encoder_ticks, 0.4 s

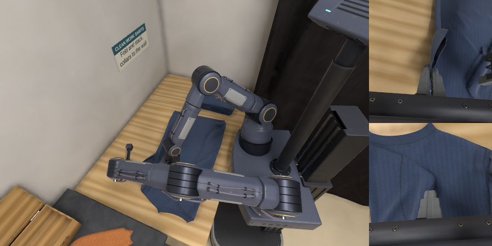R joints -28 59 -7 95 -8 26 -43, 469 38 70, 6 20 -98, 96 -27 1, 0. L joints -4 69 7 51 6 66 -93, 618 16 135, -12 -52 -85, -99 14 6, 3. Torso joints 580. Base. Camera 328 483 980, 9 -67 -74, -100 -9 -5
1730,2720,1974,3130,1956,2346,1554,0,2008,2828,2123,2628,2121,2805,995,3,580,0,0,2048

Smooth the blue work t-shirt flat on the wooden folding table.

1738,2722,1978,3119,1947,2358,1538,0,2008,2828,2123,2627,2121,2805,995,0,580,0,0,2048
